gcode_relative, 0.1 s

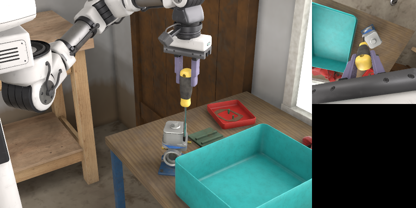R 603 -166 294, -1 0 -100, -51 86 1, 31. Base. Camera 25 -997 758, 44 76 -47, 86 -52 -3

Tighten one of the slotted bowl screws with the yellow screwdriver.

G91 G1 X-0.1 Y1.5 Z0.4 A0.4 B0.3 C11.1 S0.0
